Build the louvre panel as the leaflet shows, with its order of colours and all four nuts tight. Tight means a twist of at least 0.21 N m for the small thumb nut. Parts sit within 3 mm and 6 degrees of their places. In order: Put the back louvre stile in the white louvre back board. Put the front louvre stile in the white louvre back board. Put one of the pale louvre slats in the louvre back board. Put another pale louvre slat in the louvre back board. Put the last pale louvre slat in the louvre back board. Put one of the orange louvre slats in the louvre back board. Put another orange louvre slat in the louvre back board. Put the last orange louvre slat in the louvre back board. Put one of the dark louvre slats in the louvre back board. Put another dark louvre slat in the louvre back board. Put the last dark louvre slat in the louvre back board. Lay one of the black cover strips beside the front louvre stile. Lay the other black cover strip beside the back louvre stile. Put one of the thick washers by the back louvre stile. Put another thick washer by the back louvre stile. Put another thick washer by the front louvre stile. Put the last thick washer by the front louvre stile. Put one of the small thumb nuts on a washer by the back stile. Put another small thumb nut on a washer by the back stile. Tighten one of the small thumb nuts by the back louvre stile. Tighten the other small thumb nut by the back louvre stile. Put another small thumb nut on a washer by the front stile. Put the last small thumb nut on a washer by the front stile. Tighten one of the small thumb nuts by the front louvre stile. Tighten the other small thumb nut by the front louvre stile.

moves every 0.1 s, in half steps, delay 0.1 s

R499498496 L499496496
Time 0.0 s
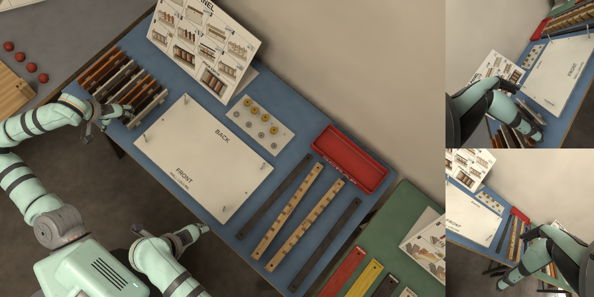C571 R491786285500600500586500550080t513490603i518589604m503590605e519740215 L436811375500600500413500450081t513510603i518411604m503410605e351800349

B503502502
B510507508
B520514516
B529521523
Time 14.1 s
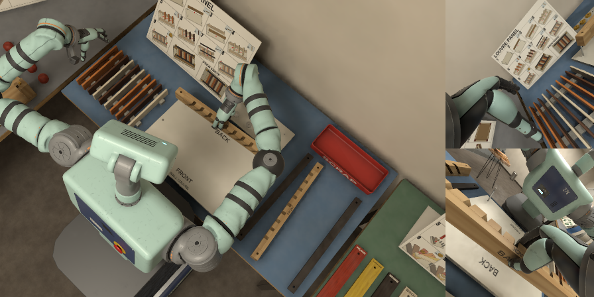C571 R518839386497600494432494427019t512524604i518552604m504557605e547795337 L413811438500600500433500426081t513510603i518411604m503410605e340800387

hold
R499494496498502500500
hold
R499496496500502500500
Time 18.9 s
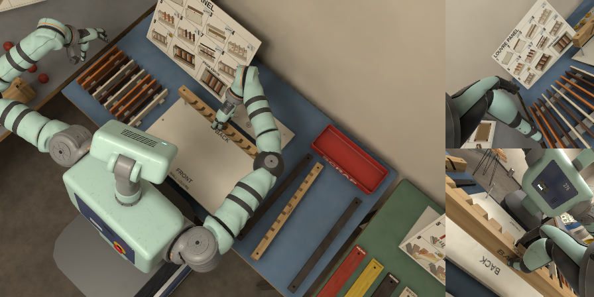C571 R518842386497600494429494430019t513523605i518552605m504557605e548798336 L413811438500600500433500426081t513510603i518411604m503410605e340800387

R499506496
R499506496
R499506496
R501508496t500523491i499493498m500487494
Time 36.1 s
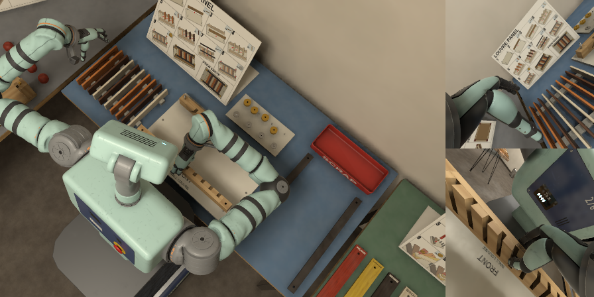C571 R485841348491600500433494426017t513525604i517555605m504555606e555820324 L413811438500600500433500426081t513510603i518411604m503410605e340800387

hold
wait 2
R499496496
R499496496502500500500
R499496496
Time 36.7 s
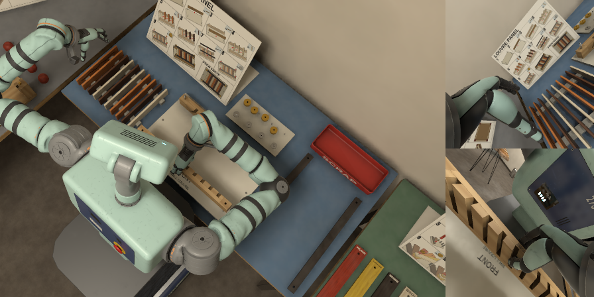C571 R484841348491600500433494426017t513525604i517555605m504555606e555820324 L413811438500600500433500426081t513510603i518411604m503410605e340800387

hold
R499496496502502502500
hold
R502498498502500502500
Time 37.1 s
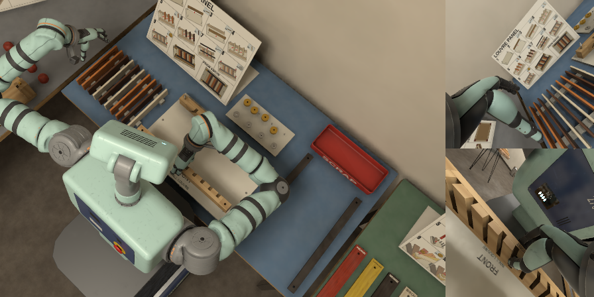C571 R484841348491600501433495426017t513525604i517555605m504555606e555821324 L413811438500600500433500426081t513510603i518411604m503410605e340800387

hold
hold
hold
R499498496
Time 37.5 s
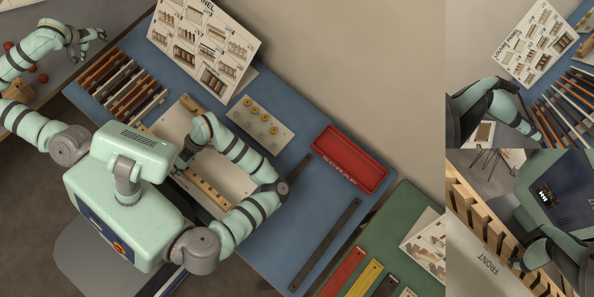C571 R485842348491600502433495426017t513525604i517555605m504555606e555821323 L413811438500600500433500426081t513510603i518411604m503410605e340800387

R499502496
R499506496
R502506498
R502506498
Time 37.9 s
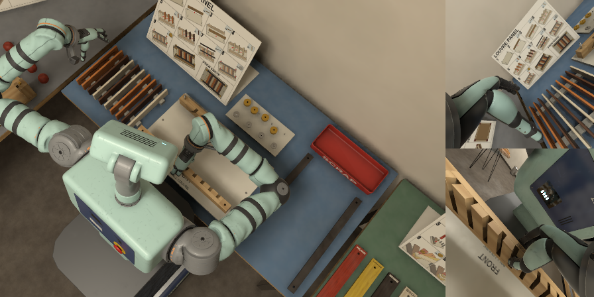C571 R484843348490600502433495426017t513525604i517555605m504555606e555822323 L413811438500600500433500426081t513510603i518411604m503410605e340800387

R499506496
R499506496
R500506498
R500504498
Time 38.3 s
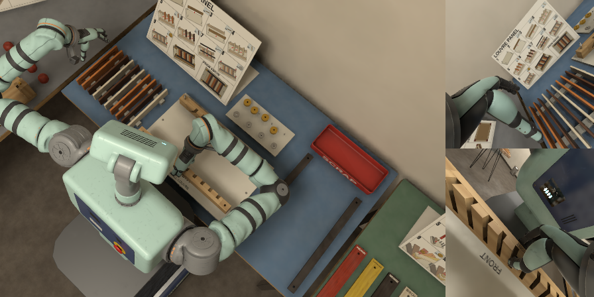C571 R484846348490600502433495426017t513525604i517555605m504555606e555823322 L413811438500600500433500426081t513510603i518411604m503410605e340800387

hold
hold
hold
R501502496
R501510496
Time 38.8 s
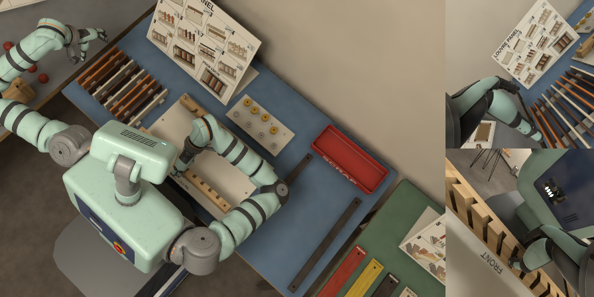C571 R484846348490600502433495426017t513525604i517555605m504555606e555823322 L413811438500600500433500426081t513510603i518411604m503410605e340800387

R500518498
R500524498
R500526498
R502526498
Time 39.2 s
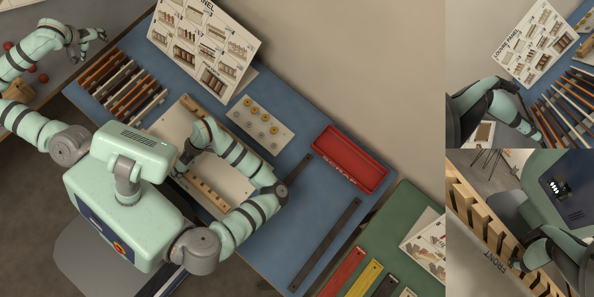C571 R484851348490600502433495426017t513525604i517555605m504555606e555825321 L413811438500600500433500426081t513510603i518411604m503410605e340800387

R501526496
R499524496e494520493
R499518496e495516495
R499512496t500515496i500490497m500492497
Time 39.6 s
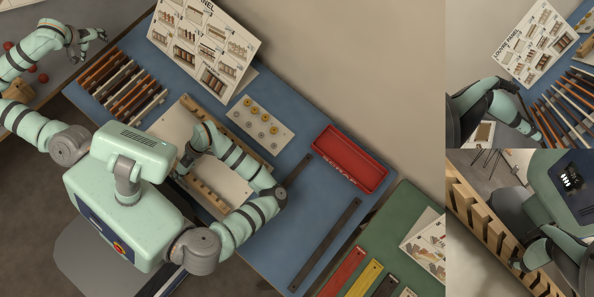C571 R484858348490600502433495426017t513525604i517555605m504555606e555829319 L413811438500600500433500426081t513510603i518411604m503410605e340800387

R499504496500500500500t500505499i500497499m500497499
Rt500499500i500501500m500501500
Rt500499500i500502500m500502500
Rt500499500i500502500m500502500
Rt501499500i500502500m500503500
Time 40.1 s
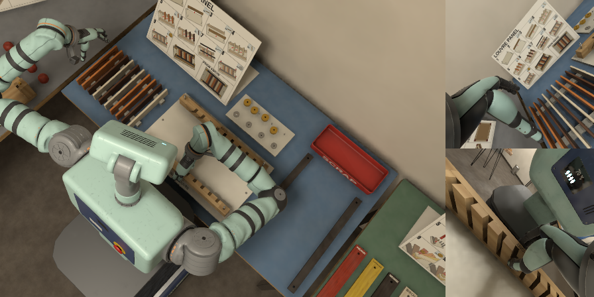C571 R484860348490600502433495426022t513522605i518557605m504557606e555830319 L413811438500600500433500426081t513510603i518411604m503410605e340800387

Rt501495500i500506500m500506500
R500498498t501493500
Rt500492499
Rt500496500
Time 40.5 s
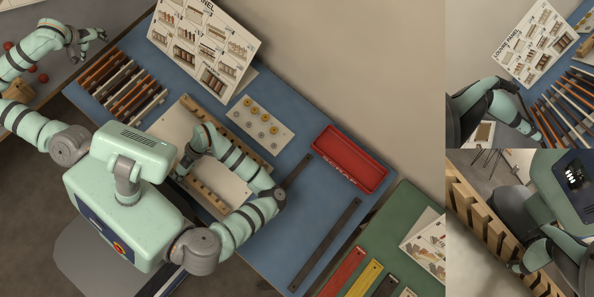C571 R484860348490600502433495426032t513517605i518562605m504562606e555830319 L413811438500600500433500426081t513510603i518411604m503410605e340800387

Rt499499500m499501500
hold
hold
R499482496500500498500t500501500
R499462496499500496500
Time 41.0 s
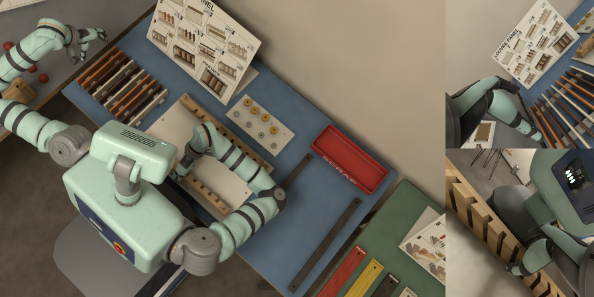C571 R484859348491600502433495426035t513515604i518563605m503563606e555830319 L413811438500600500433500426081t513510603i518411604m503410605e340800387

R503436495498500492500
R513418491498500490500
R534422479500500490500
R558438466498498492500
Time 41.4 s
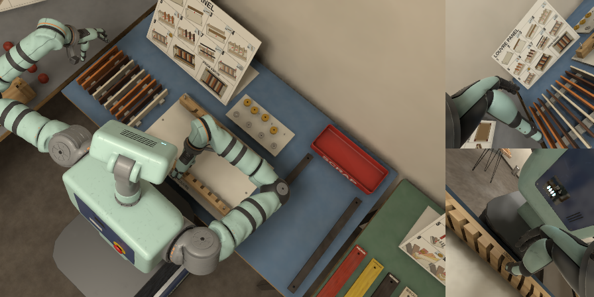C571 R487845347497600501432499426035t513515604i518563605m503563606e555822323 L413811438500600500433500426081t513510603i518411604m503410605e340800387

R579462455
R588482451e553474420
R590488449e549474410
R590490449e544466405
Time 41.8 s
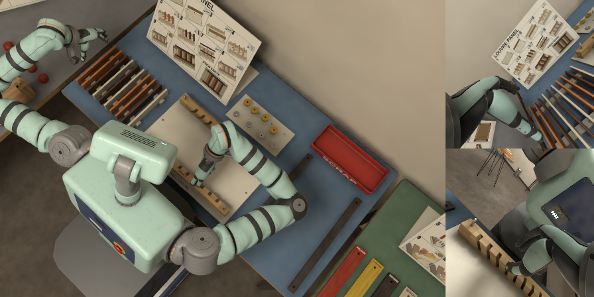C571 R504838337499600501433500426035t513515604i518563605m503563606e566813310 L413811438500600500433500426081t513510603i518411604m503410605e340800387

R590490451500500498500e535458403
R590490451
R590490449
R590490449
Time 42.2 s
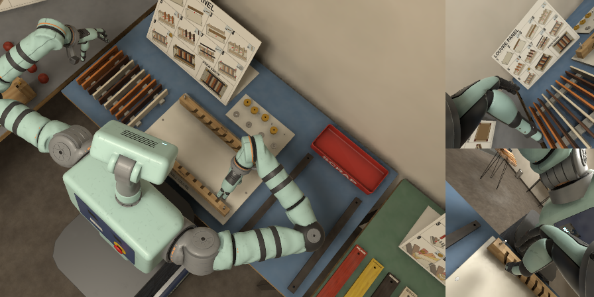C571 R522836329499600501433500426035t513515604i518563605m503563606e574805288 L413811438500600500433500426081t513510603i518411604m503410605e340800387

R590490449
R592490449
R590490449
R590490451
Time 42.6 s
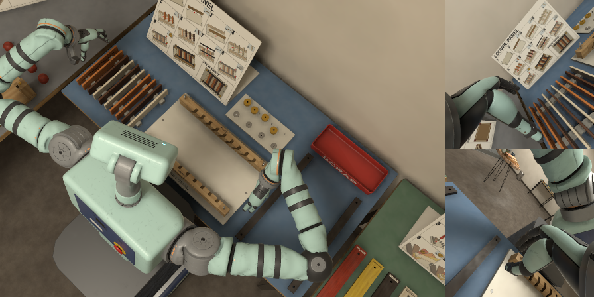C571 R542835318499600501433500426035t513515604i518563605m503563606e575793268 L413811438500600500433500426081t513510603i518411604m503410605e340800387

R590488451
R590490449
R588490449
R581490455
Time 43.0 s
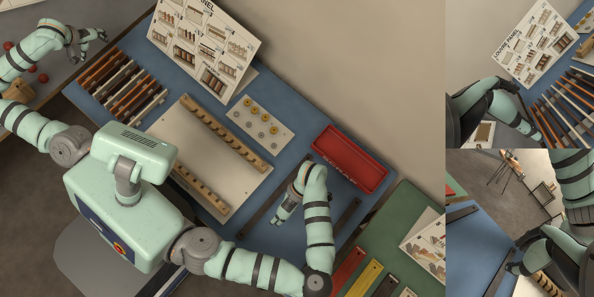C571 R564833306499600501433500426035t513515604i518563605m503563606e571784255 L413811438500600500433500426081t513510603i518411604m503410605e340800387

R562492465
R540494476
R520496486
hold
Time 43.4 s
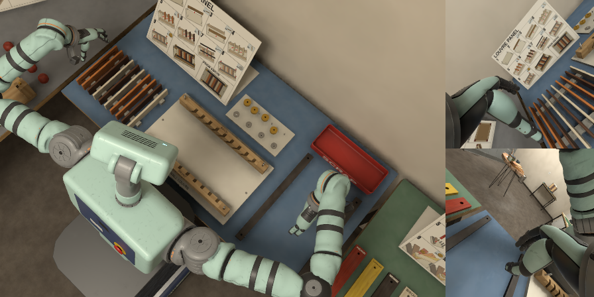C571 R576831300499600501433500426035t513515604i518563605m503563606e569780251 L413811438500600500433500426081t513510603i518411604m503410605e340800387

hold
hold
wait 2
R498498500
hold
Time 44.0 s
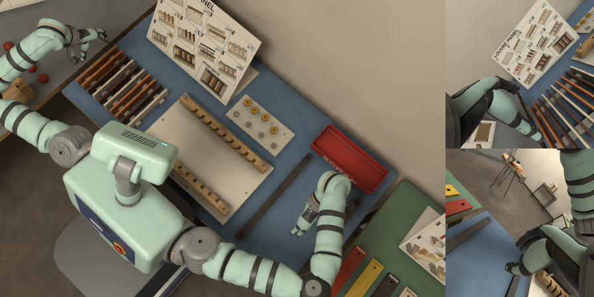C571 R576831300500600500433500426035t513515604i518563605m503563606e568780251 L413811438500600500433500426081t513510603i518411604m503410605e340800387

hold
R500498498
hold
R500496498 L500496498
R497486496e498488500 L497484496e497482496
R497468496e496472501 L497466495e493460493
R497452496e494458501 L497452495502500500500e493446495
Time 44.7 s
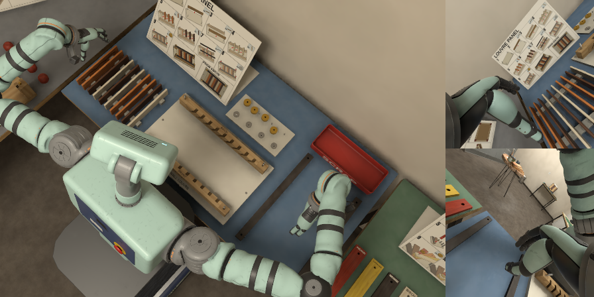C571 R576831300500600500433500426035t513515604i518563605m503563606e568779251 L413811438500600500433500426081t513510603i518411604m503410605e340799387

R497448496e495452503 L495450497e496444499
R498454498e495454505 L498454498e496448501
R500462500e495456505 L500460500e498450500
R502470500e497464505 L502470500e498460500
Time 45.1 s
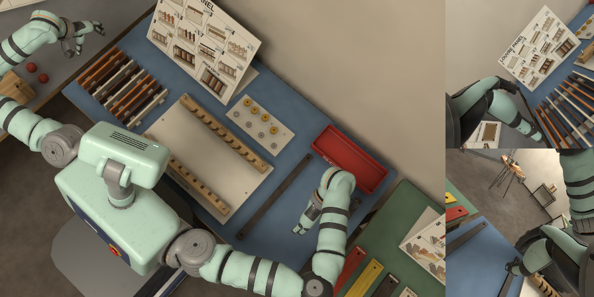C571 R576820300500600501433500426035t513515604i518563605m503563606e567769251 L412799437500600501433501426081t513510603i518411604m503410605e339787386

R502472500e497466505 L502472500e498464502
R500482500e499468506 L502480500500500500500e498468500
L500494500
hold
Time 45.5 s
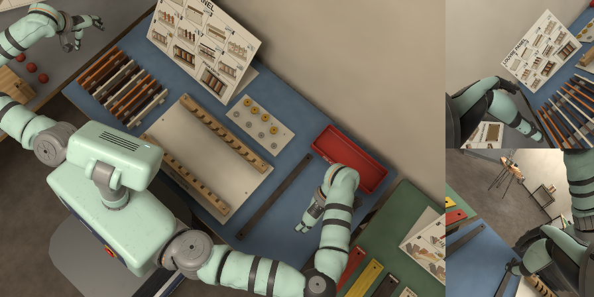C571 R576814300500600500433500426035t513515604i518563605m503563606e566761253 L413794437500600500433500426081t513510603i518411604m503410605e338778386

hold
hold
R500496498
Lm500501500
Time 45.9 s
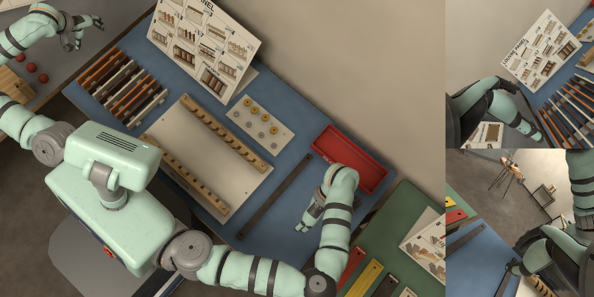C571 R576815300500600500433500426035t513515604i518563605m503563606e566761253 L413795438500600500433500426081t513510603i518411604m503410605e338778386

Li498500500m500513500
Li497500500m500540488
Li496500500m501547471
Lm502538460
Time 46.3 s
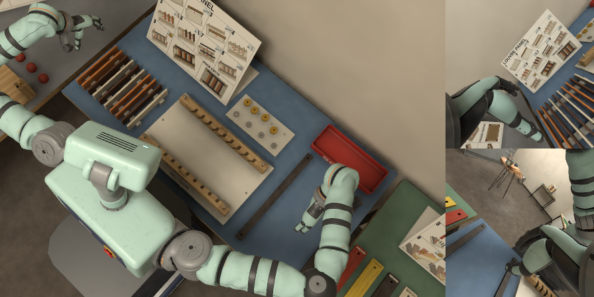C571 R576815300500600500433500426035t513515604i518563605m503563606e566761253 L413794438500600500433500426080t513510603i516411604m503425605e338778386

Li498500500m502517467
Lm501505483
hold
Lm500501498
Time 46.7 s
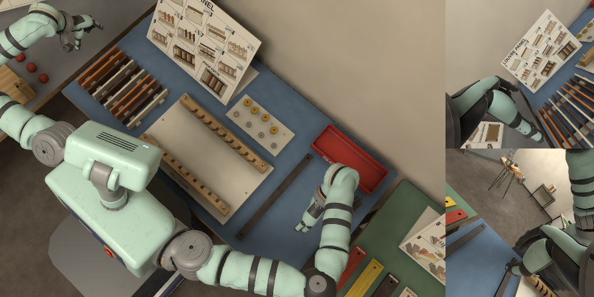C571 R576815300500600500433500426035t513515604i518563605m503563606e566761253 L413794438500600500433500426061t513511603i513411604m505463564e338778386

L503502493500506500500t500495501i499505501
L514514487500516500500t500489501i500511501
L528534476500534500500t500488501i500511501
L542554465500554500500t500487500i500512500
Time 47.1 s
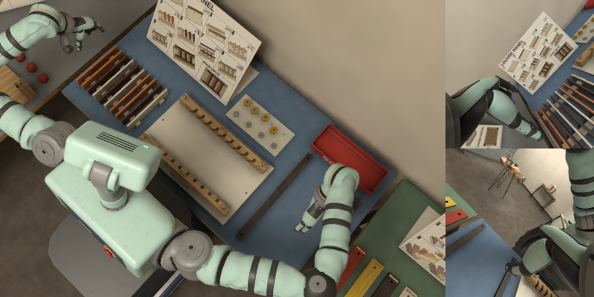C571 R576815300500600500433500426035t513515604i518563605m503563606e566761253 L414796437500600500428500430053t513506604i513416605m505464562e338779386

L552566457500566498500t500488500i500513500
L558572454498570498500t500488500i500513500
L558572454500570500500t500487500i500513500
R500498498 L558572454500572498500t500489500i500512500
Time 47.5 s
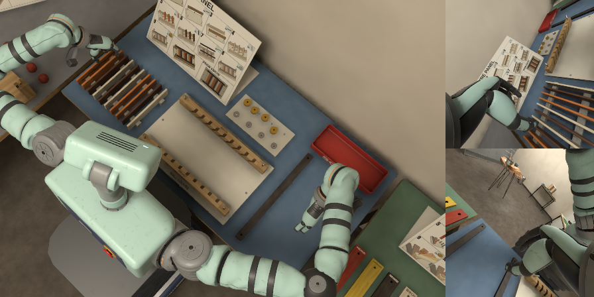C571 R576815300500600500433500426035t513515604i518563605m503563606e566761253 L426811428500600500405500470031t513491605i513432605m505464562e340784390

L559572451500572498500t500491500i500512500
L557572452500572498500t500491500i500505500
Re500500500 L554574454500570498500t500492500i500505500e559516561
L552574457500568498500t500497499i500505499e567568558
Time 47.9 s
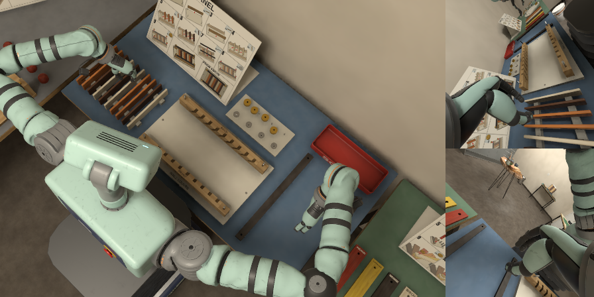C571 R576815300500600500433500426035t513515604i518563605m503563606e566761253 L439828418499600500403500524013t513480605i513445605m505464562e349782401

L547572462497558496500t501486495i502517494m500500498
L535574470496544493500t500499500i500501500m500499500
L519568482494526491500t501489497i502508497m500500499
L506550491494512491500t499505502i498492503m500500501
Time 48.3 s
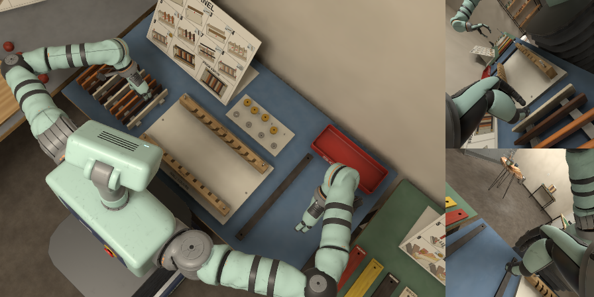C571 R577815300500600500433500426035t513515604i518563605m503563606e566760253 L449845410502600498422503563000t513469602i514456602m505464561e362799410

L501528496t500498500i500502500
L500510498500500498500t501492497i501508497m500500498
Lt500503501i500496501m500500501
Li499493502m500500501
